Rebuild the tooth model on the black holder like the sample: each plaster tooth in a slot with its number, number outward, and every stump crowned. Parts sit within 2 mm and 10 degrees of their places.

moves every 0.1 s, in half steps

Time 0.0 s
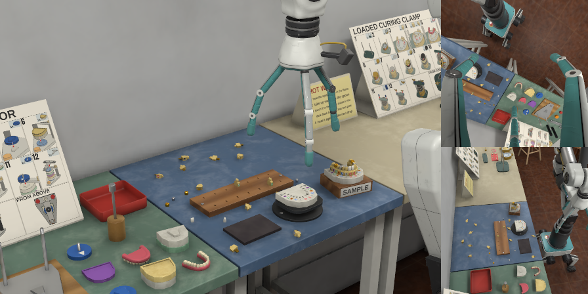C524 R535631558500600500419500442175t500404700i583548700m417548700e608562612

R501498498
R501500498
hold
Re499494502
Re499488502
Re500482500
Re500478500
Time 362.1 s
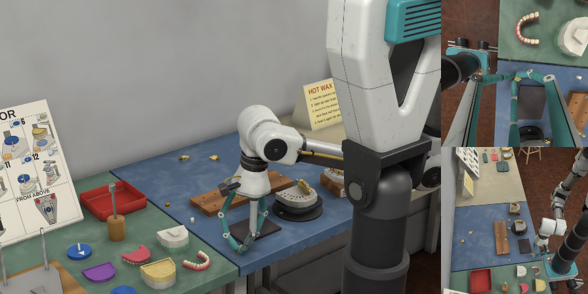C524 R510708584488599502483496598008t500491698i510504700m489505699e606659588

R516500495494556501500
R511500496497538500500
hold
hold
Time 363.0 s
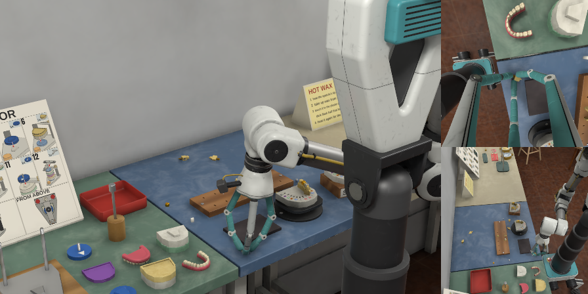C524 R512708583488599503504498600012t500488699i511505699m488506699e608661580

Rt500491501i507506500m494505500
hold
hold
Rt500499500m499501501
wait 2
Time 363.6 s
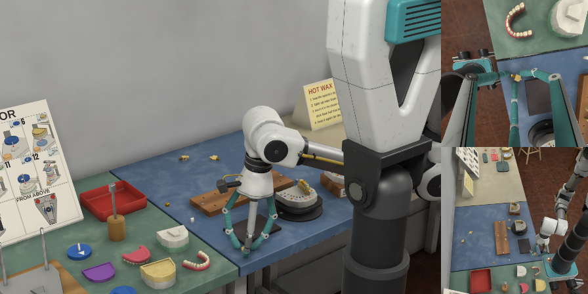C524 R512708583488599503504498600027t500480700i518510699m483509699e608661580

R499492502482500497500
R498484506464498495500m499501500e487496518
R496480515440496493500e474494531
R495480516422496491500e474484565
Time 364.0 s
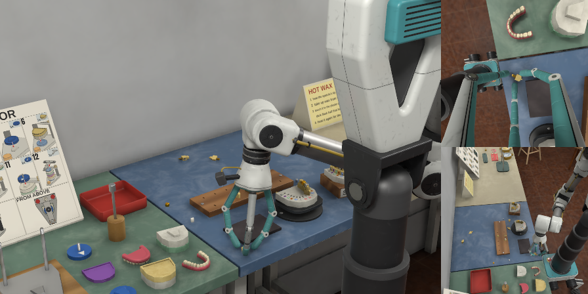C524 R512707583490599487503514599028t500480700i518510699m483510699e606660583

R495482516410494490500e475474596
R496482515407494491500e482462618
R496488515416496492500e484458615
R498494513429498495500e487460598
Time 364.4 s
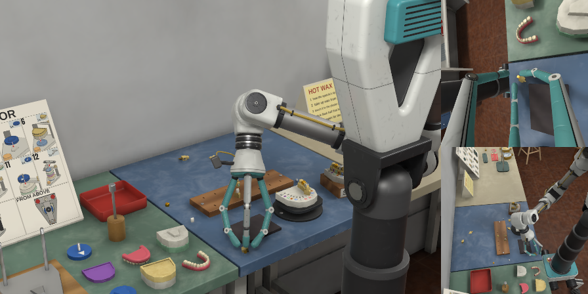C524 R512704583496581441502559581028t500480700i518510699m482511699e602655599

R497498508455500497500e492470564
hold
hold
R500500497497500500500
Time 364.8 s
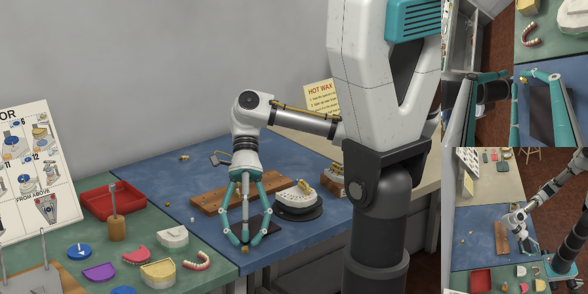C524 R511703583497567426502574567028t500480700i518510699m482511699e601652607

hold
hold
R500498497
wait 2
R499510504500494500500e492490521
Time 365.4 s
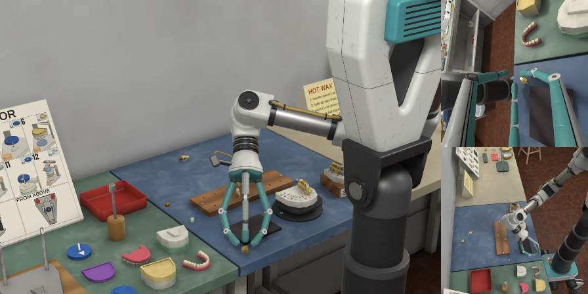C524 R511703583497567426502574567028t500480700i518510699m482511699e601652607

R497520510500488500500e480478537
R495524514500484500500e472472544
R496524512500484500500e471474538
R497518508e480480530
